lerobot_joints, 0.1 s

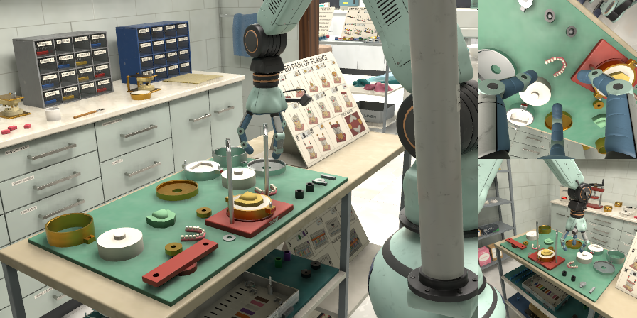R joints 17 18 112 3 44 -111, 414 -126 124, 0 1 -100, -3 100 1, 66, tips 0 -41 146, 35 21 147, -35 20 146. Torso joints 290. Base. Camera -246 839 499, 58 -75 -32, -80 -60 -4
{"j1.pos": 16.9, "j2.pos": 17.8, "j3.pos": 112.2, "j4.pos": 3.3, "j5.pos": 43.7, "j6.pos": -110.7, "grip.pos": 46, "thumb_x.pos": 0.0, "thumb_y.pos": -40.8, "thumb_z.pos": 146.2, "index_x.pos": 35.4, "index_y.pos": 20.8, "index_z.pos": 146.9, "middle_x.pos": -35.2, "middle_y.pos": 20.3, "middle_z.pos": 146.3, "t1.pos": 289.6, "forward.pos": 0.0, "left.pos": 0.0, "turn_left.pos": 0.0}

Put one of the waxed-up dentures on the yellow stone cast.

{"j1.pos": 16.6, "j2.pos": 22.3, "j3.pos": 114.1, "j4.pos": 3.6, "j5.pos": 36.9, "j6.pos": -110.8, "grip.pos": 46, "thumb_x.pos": 0.0, "thumb_y.pos": -40.6, "thumb_z.pos": 146.2, "index_x.pos": 35.9, "index_y.pos": 20.8, "index_z.pos": 147.0, "middle_x.pos": -35.5, "middle_y.pos": 21.1, "middle_z.pos": 146.6, "t1.pos": 289.6, "forward.pos": -0.1, "left.pos": 0.0, "turn_left.pos": 0.0}
